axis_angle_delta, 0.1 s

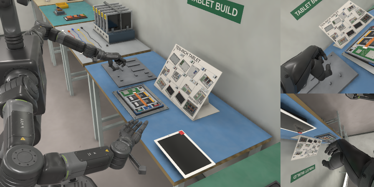R 445 -283 198, 77 59 26, -20 60 -77, 26, tips 15 27 124, 21 67 125, 4 67 126, -12 68 122, -27 70 109. L 494 392 103, 46 -6 -88, -88 10 -47, 7, tips 17 -31 106, 18 -63 108, 6 -43 74, -10 -40 66, -21 -39 59. Base. Camera 211 -1063 878, 23 81 -55, 96 -27 1

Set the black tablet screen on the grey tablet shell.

right position: 0.5 0.0 0.2; rotation: 0.78 0.55 -0.30 9.7; gripper: 2.5; thumb: 0.0 0.0 0.0; index: 0.0 0.0 0.0; middle: 0.0 0.0 0.0; ring: 0.0 0.0 0.0; little: 0.0 0.0 0.0
left position: 0.0 0.0 0.0; gripper: 0.7; thumb: 0.0 0.0 0.0; index: 0.0 0.0 0.0; middle: 0.0 0.0 0.0; ring: 0.0 0.0 0.0; little: -0.1 0.0 0.0
